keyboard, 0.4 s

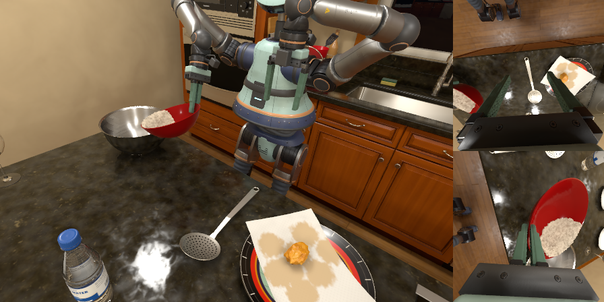R -99 370 808, -10 89 -44, -79 -34 -51, 5. L 159 266 659, -4 100 -4, 75 0 -66, 80. Camera 576, 2 55 83, 100 -4 0

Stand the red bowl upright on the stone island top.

R> d41 f33 s45 i3 q11 j11 x5 L> d20 f41 s79 k2 j3
